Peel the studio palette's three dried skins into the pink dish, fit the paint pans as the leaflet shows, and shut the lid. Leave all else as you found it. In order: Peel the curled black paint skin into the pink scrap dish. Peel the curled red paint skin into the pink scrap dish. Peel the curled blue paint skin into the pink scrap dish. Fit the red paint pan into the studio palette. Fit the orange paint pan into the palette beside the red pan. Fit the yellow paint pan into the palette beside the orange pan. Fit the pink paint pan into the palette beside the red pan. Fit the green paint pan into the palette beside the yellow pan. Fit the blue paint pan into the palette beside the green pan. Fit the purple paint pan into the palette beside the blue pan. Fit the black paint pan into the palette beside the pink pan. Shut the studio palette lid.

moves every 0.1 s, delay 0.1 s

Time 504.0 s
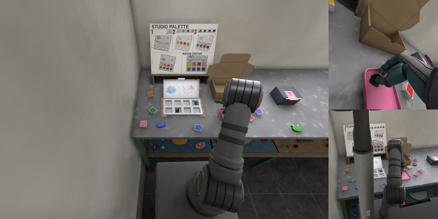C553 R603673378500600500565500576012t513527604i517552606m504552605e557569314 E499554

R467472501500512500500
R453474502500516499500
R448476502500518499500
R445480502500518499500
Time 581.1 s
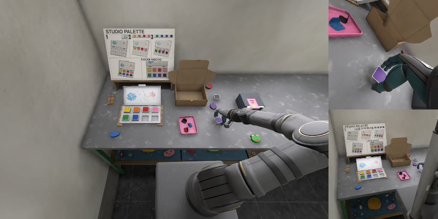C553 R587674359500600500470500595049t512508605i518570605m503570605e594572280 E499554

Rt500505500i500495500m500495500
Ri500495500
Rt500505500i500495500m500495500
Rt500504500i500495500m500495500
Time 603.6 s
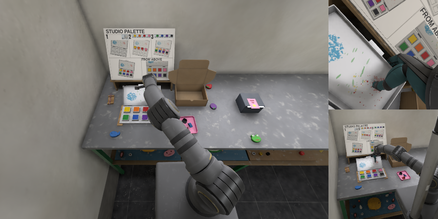C553 R482664411500600500500500600051t513509605i518573605m504573605e503590314 E499554

hold
Ri500499501
R501496498
R501489493
R501483488i500499500
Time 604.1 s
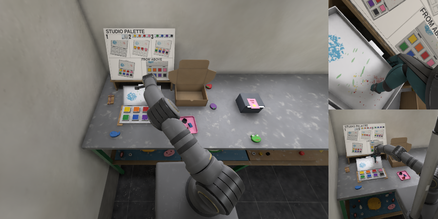C553 R482663411500600500500500600055t513506605i518574606m504573605e503588313 E499554

R501478484
R498476480i500501500m500499500
R494475478501501500500t500507500i500496500m500497500
R489477476502501500500t501515499i499491500m500494499
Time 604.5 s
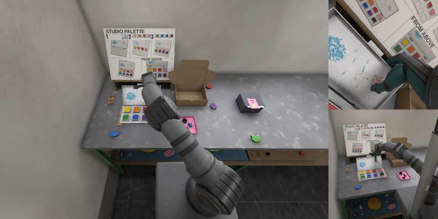C553 R482657405500600500500500600055t513506605i518574606m504573605e502581308 E499554

R485479475503500500500t501525496i499484499m500492498
R482482474505500500500t501517497i500489499m500494499
R479484474507500500500t499492501i500502500m500500501
R479488475509500500500t499488502i501503500m500499501
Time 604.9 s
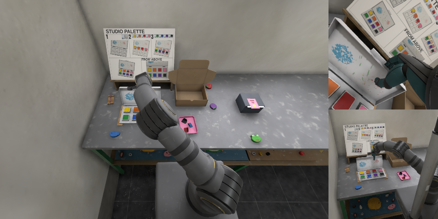C553 R476649396500600504501496600024t514526603i517561605m504565604e498573298 E499554

R482491476510500499500
R486494476510500499500t500498500i500498500m500496500
R490496475511500500500i500498500
R495498475513500500500
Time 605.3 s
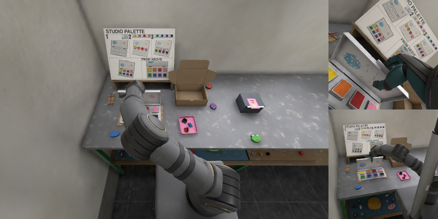C553 R469645387500599517501483599037t513515605i518564605m504564605e491572285 E499554

R499498474515500500500
R500502472517500500500i500501500m500501500
R501507470518500500500t500499500
R501507476515500500500
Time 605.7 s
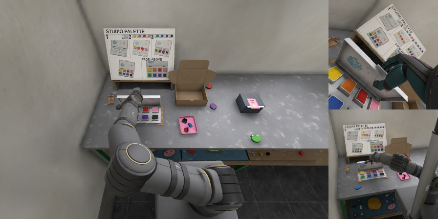C553 R467645377500593538501462593035t513516604i518563605m504563605e482581262 E499554

R501504487
hold
hold
Re501497502
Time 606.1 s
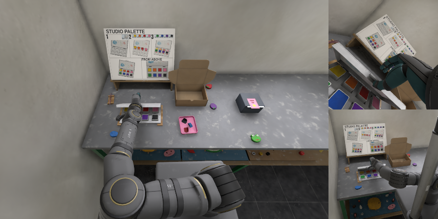C553 R467646372500588547500453588036t513515604i518564605m504564605e480588255 E499554

hold
hold
Re501496502
Re501495502
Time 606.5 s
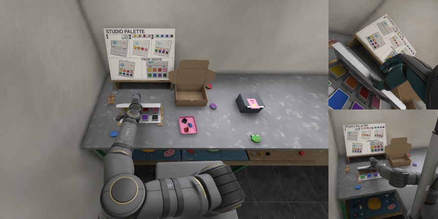C553 R467647372501588547500453588037t513514604i518564605m504564605e480587256 E499554

Re502494503
Re502492503
Re503490505
Re504486506
Re506482509
R501500500501500500500t500499500i500502500m500502500e507480510
R499507492505499501500
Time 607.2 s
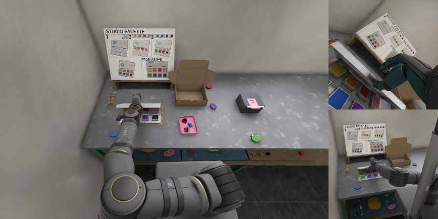C553 R468647372502589546501454589037t513514604i518564605m504564605e480586256 E499554

R497513483510499501500
R498513482509499501500t500499500e495540467
R501506491e499512489
Re503479510
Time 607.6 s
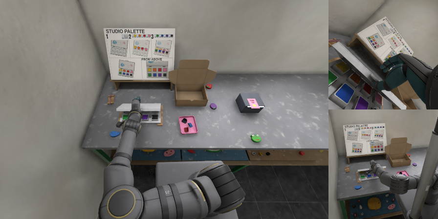C553 R467651367501584554500446584039t513513604i518566605m504565605e479594249 E499554

Re507458524
R501500501e512453532
Re515455536
Re518460538
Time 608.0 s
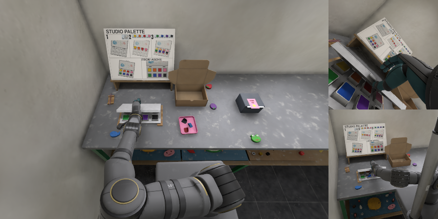C553 R467651367501584554501446584040t513513605i518566605m504566605e482583255 E499554

Re520465539
Re522471539
Re522476538
Re523481536
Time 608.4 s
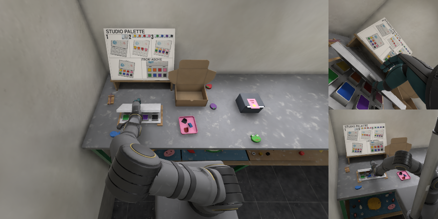C553 R467651367501584555501445584040t513513605i518566605m504566605e489569269 E499554

R500500500e522485535
Re523489534
Re522492532
Re522495531
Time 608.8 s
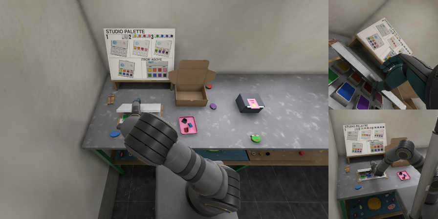C553 R467651367501584555501445584040t513513605i518566605m504566605e498563283 E499554

Re522497531
Re523500530
Re524502530
Re524505530
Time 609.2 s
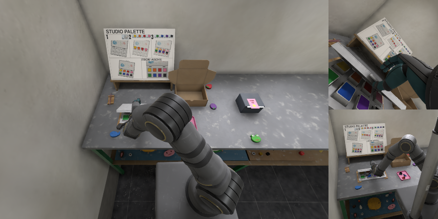C553 R467651367501584555501445584040t513513605i518566605m504566605e506562294 E499554

R501501500t500499500i500501500m500501500e523508530
R501510494501500500500e511513523
R501520487503500500500e497518516
R500529484503499500500
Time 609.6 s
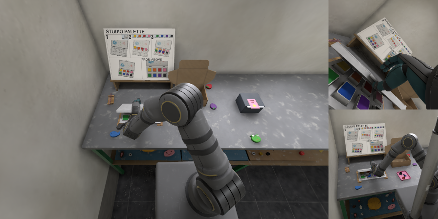C553 R467652366501583555501445583041t512512605i518566605m504566605e514565304 E499554

R500531486
R501528490
R501523494
R502518496
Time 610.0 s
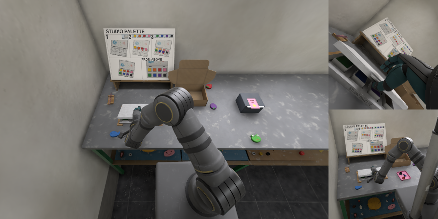C553 R467664361501582557500443582042t512512605i518567605m504566605e508574309 E499554

R501515496
R501512494499500500500
R501509493497500500500
R501504489492500500500
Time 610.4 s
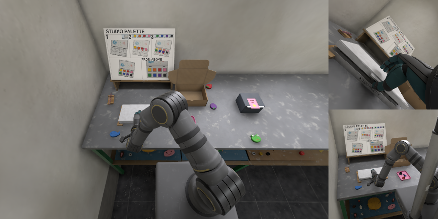C553 R467669359501582557500443582042t512511605i518567605m504566605e507577310 E499554

R501500486488500500500e512488501
R501501488489500500500e512491503
R501505493492500500500
R501509497495500500500
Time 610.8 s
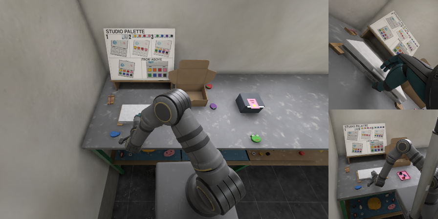C553 R467671354501588547500453588042t512512605i518567605m504566605e509575310 E499554

R501509499497500500500
R501507500498500500500
R501504501
hold
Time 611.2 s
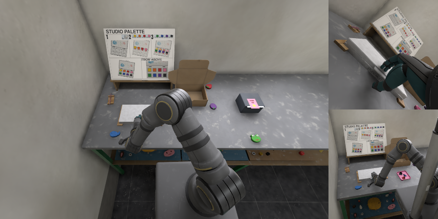C553 R467673353501590543500457590043t512512605i518567605m504568604e510576311 E499554

hold
R501492501m500498501
R501480501498500500500i500499500
R501469499495500501500
R501464495491500501500t500497500i500503500m500503500
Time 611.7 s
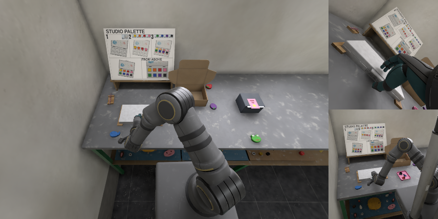C553 R467669353501591542500458591042t512512604i518567605m504566605e511573310 E499554

R502462494487500500500t500492500i500509500m500509500
R501462493485500500500t500486500i500514500m500514500
R501465493485500500500t500485500i500517500m500517500
R500470494488500500500t500485499i500514499m500516500
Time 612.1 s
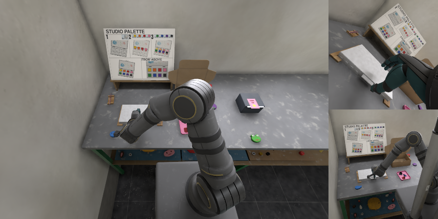C553 R467656350500596527501473596062t512502605i518577605m504577606e520560303 E499554

R500481496492500500500
Ri500503499
hold
hold
